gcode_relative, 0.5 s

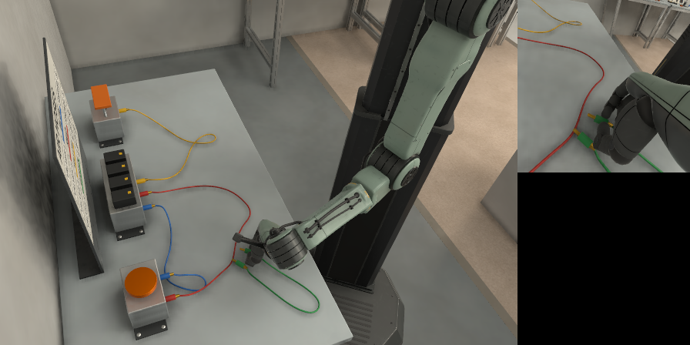R 283 -305 13, 10 -35 -93, -99 0 -11, 0, tips 22 41 128, 25 68 130, 8 52 79, -14 49 71. Base. Camera 889 -169 1013, -66 -14 -74, -27 96 5

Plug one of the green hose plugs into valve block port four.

G91 G1 X-0.2 Y3.9 Z28.8
M100 (thumb) 0.4 2.5 -0.5
M100 (index) 0.3 -2.5 -0.8
M100 (middle) 0.0 2.2 -2.6
M100 (ring) 0.0 1.1 -2.6
